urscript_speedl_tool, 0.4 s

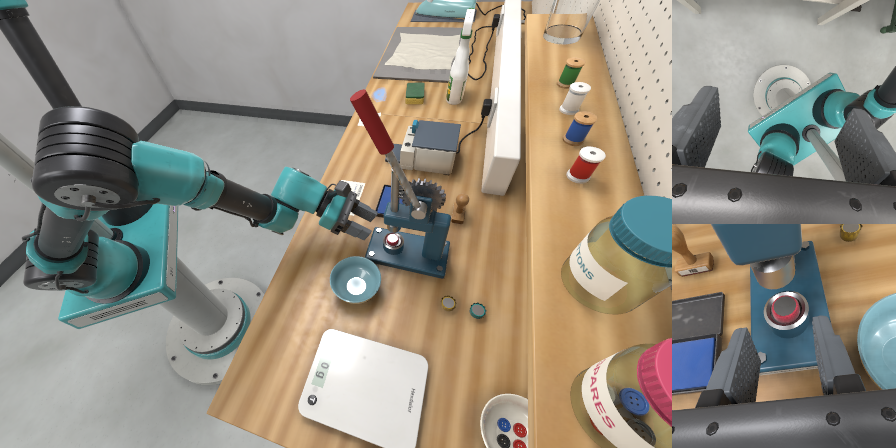R 1 603 459, 84 45 -29, -33 -1 -95, 45. L -476 130 716, 34 91 -24, -43 -7 -90, 94. Camera 1572, -9 79 61, 99 12 0

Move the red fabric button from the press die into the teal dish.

speedl(in_tool([0.006, 0.000, 0.047, 0.00, 0.00, 0.00]), a=5) # right
rq_move(133) # right
speedl(in_tool([0.000, 0.000, 0.000, 0.00, 0.00, 0.00]), a=5) # left
rq_move(0) # left
